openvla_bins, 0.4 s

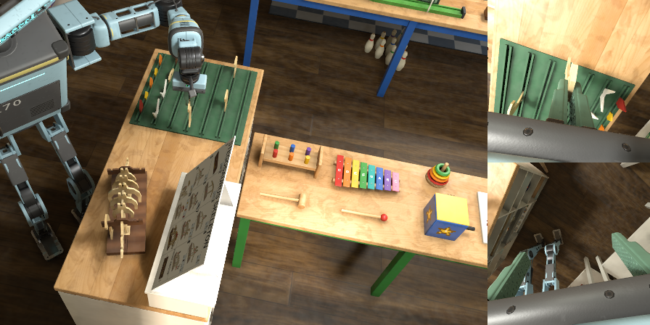R -789 122 1297, -9 58 81, -79 45 -42, 110. L -191 -214 1777, -9 58 81, -99 -10 -3, 5. Base. Camera 1567, 9 -58 -81

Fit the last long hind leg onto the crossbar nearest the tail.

128 128 128 128 128 128 255 100 174 73 130 126 123 0 128 128 128
